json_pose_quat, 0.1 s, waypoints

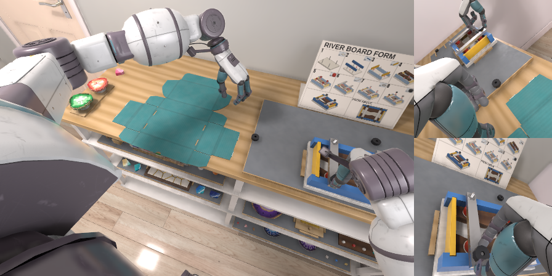R 545 -151 106, 0 0 -100, 97 -24 0, 11, tips 18 35 153, 25 76 155, 9 56 78. L 640 280 145, 0 0 -100, 0 100 0, 34, tips 21 -31 154, 30 -85 155, 5 -85 155. Base. Camera 107 40 676, 49 32 -81, 55 -84 0
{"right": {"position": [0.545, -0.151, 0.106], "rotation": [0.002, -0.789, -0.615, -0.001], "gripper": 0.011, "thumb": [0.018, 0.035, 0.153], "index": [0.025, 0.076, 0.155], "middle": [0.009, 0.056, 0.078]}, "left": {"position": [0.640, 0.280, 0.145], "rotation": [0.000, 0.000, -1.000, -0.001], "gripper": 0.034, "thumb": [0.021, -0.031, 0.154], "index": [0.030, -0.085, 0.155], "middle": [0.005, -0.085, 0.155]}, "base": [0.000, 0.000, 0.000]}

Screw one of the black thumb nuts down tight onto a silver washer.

{"right": {"position": [0.545, -0.152, 0.106], "rotation": [0.001, -0.796, -0.605, -0.003], "gripper": 0.000, "thumb": [0.031, 0.073, 0.138], "index": [0.030, 0.044, 0.140], "middle": [0.009, 0.055, 0.079]}, "left": {"position": [0.641, 0.280, 0.145], "gripper": 0.035, "thumb": [0.021, -0.030, 0.154], "index": [0.031, -0.086, 0.155]}}
